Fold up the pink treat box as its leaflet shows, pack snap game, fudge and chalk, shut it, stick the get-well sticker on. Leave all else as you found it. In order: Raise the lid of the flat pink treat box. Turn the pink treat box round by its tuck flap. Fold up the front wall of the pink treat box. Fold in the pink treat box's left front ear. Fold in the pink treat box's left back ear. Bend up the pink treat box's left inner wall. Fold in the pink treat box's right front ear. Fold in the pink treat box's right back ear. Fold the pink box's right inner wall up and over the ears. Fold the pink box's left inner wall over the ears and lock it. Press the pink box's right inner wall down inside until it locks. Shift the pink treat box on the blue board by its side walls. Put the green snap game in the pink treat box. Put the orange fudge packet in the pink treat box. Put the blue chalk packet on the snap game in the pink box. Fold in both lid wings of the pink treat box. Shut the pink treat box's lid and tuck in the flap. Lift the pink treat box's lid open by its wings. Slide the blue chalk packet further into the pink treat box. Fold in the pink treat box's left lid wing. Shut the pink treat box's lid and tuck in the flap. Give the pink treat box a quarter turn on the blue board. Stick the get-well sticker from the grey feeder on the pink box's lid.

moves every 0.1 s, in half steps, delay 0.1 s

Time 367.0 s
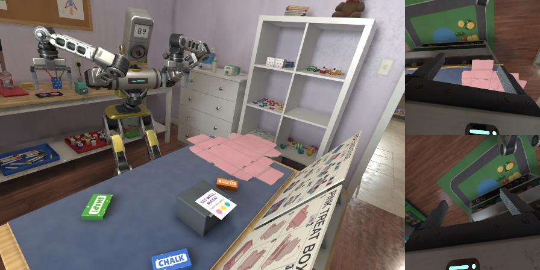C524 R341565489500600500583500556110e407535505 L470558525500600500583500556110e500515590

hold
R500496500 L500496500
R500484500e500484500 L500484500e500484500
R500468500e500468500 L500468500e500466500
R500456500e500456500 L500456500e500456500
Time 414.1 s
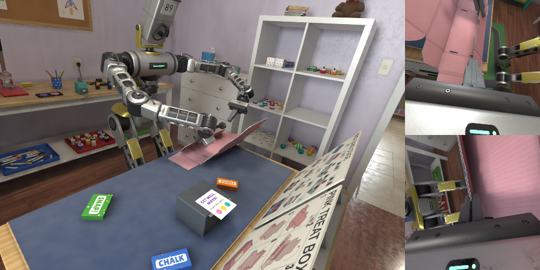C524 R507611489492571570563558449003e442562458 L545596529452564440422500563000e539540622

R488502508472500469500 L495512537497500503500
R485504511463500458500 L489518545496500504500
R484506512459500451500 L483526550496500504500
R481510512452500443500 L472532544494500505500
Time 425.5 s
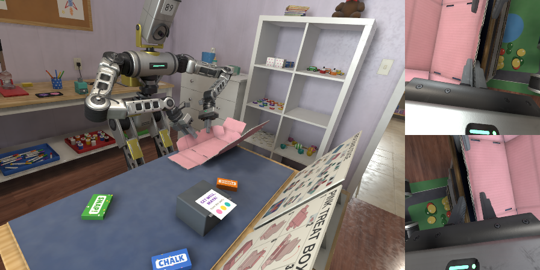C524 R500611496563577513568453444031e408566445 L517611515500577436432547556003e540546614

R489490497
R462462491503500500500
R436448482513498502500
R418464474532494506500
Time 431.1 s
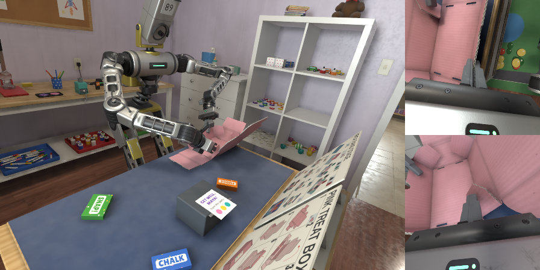C524 R524609468557555561573500432000e423568450 L517611515501577436431547556003e540546614

R501500499
hold
R501500499
hold
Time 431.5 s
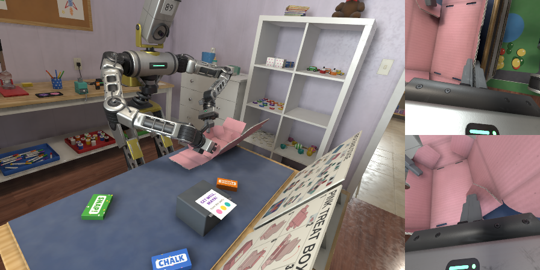C524 R524609468557555561573500432000e423568450 L517611515501577436431547556003e540546614

hold
hold
R466494471500508500500
R432488442500514500500
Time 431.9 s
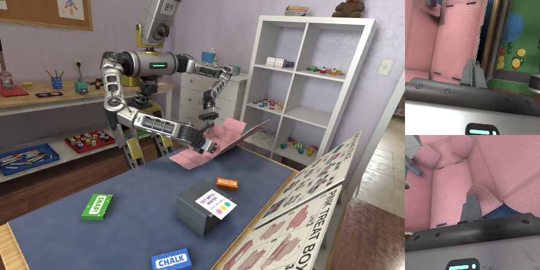C524 R524609468557555561573500431000e423568450 L517611515501577436431547556003e540546614

R416492427500512500500
R419500436 L501500499499500501500
R411498445500496500500e432484483 L503496500496500504500
R401496452500488500500 L504490502493500507500
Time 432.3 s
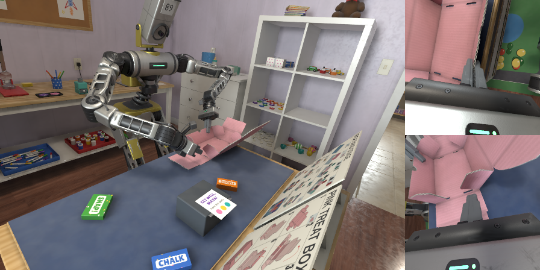C524 R504608452561555557568500427000e403566444 L517611515499576435431547555003e540546615

R401502446500484500500 L503486503491500508500
R411520443501484501500 L503484503490500507500
R433542452501486501500
R459554472500490500500
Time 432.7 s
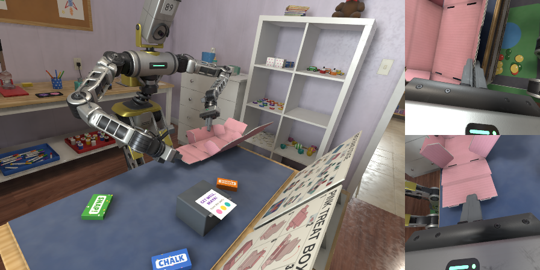C524 R485611441554555563576500435000e395565443 L517608515496572430429547553003e539545619

R501540513500494500500 L500500500499500501500
R534512544
R536476546
R520450525500500500500
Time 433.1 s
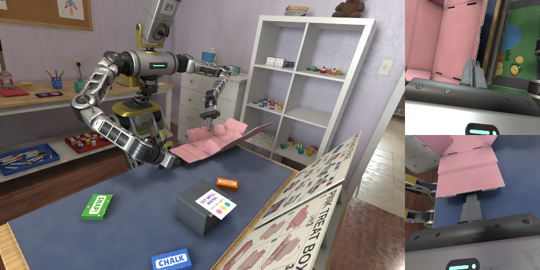C524 R488615447553555565578500437000e398567444 L517608515496571430429547553003e539545619

R518442514 L499506499504500496500
R527448516501502499510 L499512496509500495500
R542462508503504497507 L497514497510500493500
R557474498504504496527 L497514497512502495500
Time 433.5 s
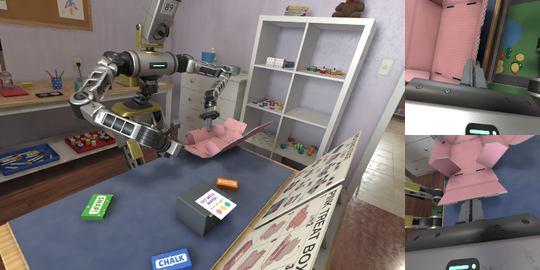C524 R492605449554554565577500436010e397564443 L517609515498574433430547553003e539546617

R563480492504504496500 L502510496515502505500
R563482489504506496534 L506504495520502517500
R563486487506508495500 L507502493521502524500e511466464
R563490484506508495526 L509502495523500525500e509470465
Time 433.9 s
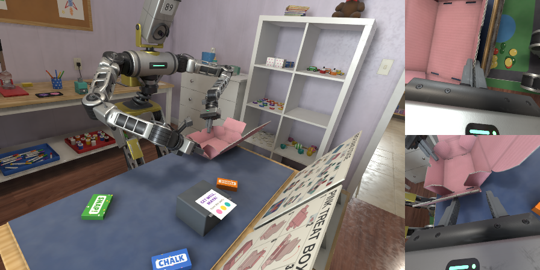C524 R507600447558550564574500433056e412564444 L518610514490582444427533560003e542541610

R563492484507508493500 L509502495521500527500e506480468
R562492488509508492527 L509502495521500527500
R558494505513506488500 L507502493520500525500
R552494526515502484500 L506502495519500524500
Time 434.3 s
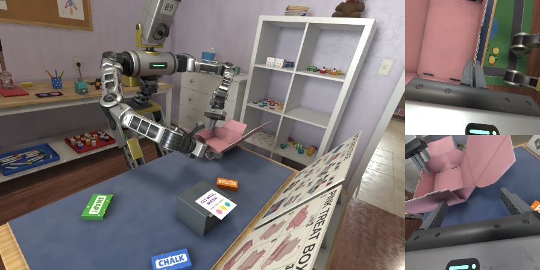C524 R519598445563543564571500430109e422564448 L519610512476586455423511563003e542538605

R546490542512500487500 L503502497512500516500
R538484546509500492500
R523480541504494496500
R508480533503488497490
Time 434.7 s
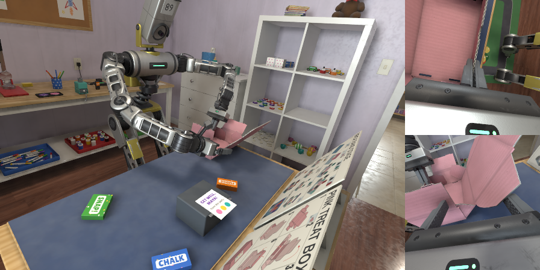C524 R528596453566532568572500430109e430566452 L520609512468586461422500563003e543539602

R498484531501488499500 L499504499
R492490534500490500487
R488498535
R485504532500498500489
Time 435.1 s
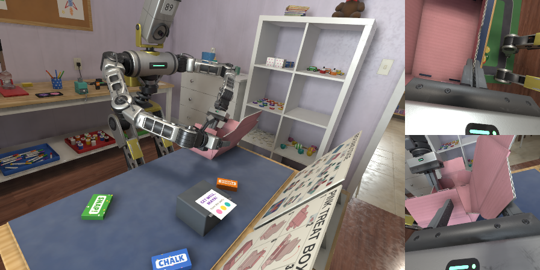C524 R527592460561531573577500436086e431566452 L520610512469587461422500563003e543539601

R485510535
R485514535500498500493
R485520535
R486524529e473510494
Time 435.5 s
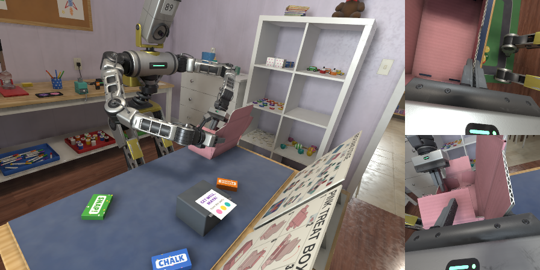C524 R524594466561530574577499437068e423570451 L520610512468587461423500563003e543539601

R483532529e478512496
R484538525e483516502
R482542513e488516505
R483540502498498504506e491514505
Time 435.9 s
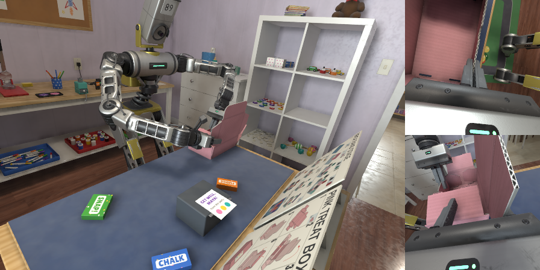C524 R521597469561530574577499437068e420571450 L520610512468587462422500563003e543539602

R492528494e498506504
R496516493
R499510493499500501500 L499502496
hold
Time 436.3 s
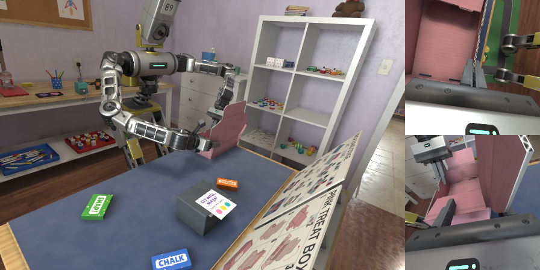C524 R520601469560530574578500437074e419573451 L520610512468587462422500563003e543539602

hold
hold
L501502499
hold
hold
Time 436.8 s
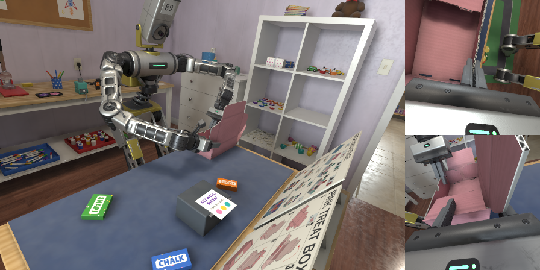C524 R520601469560530574578500437074e419573451 L520610512468587461422500563003e543539601

R499508499 L501502499500500500523
hold
hold
hold
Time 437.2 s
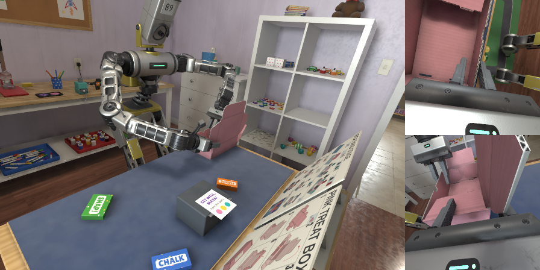C524 R520601469560530574578500437074e419573451 L520610512468587462422500563026e543539601

L508480512500498503500
L521444535500494506500
L529430563501484516500
L528446588504466531500
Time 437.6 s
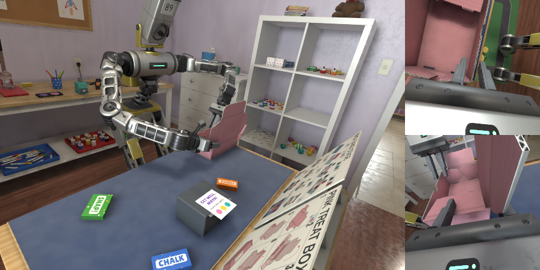C524 R520601469560530574578500437074e419573451 L524600519466585459419496558026e542536611

L527468602506452546500
L530482602507446553500
L544498592507446553500
L568516576508446551500
